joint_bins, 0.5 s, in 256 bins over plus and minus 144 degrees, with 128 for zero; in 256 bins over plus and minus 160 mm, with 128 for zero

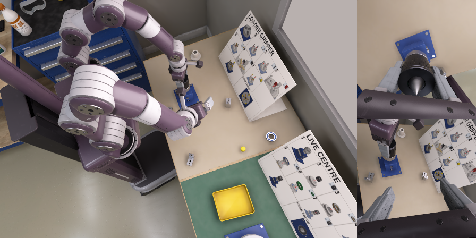R joints 32 -2 30 128 79 42 1, 379 -216 301, 50 46 -73, 86 -33 39, 94. L joints -30 35 20 97 0 28 167, 407 -10 165, 0 0 -100, -67 -74 0, 58. Torso joints 835. Base. Camera 242 -560 1085, 6 39 -92, 87 -48 -15

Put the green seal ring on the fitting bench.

128 128 128 128 128 128 128 255 128 128 128 128 128 128 109 198 128 128 128 128
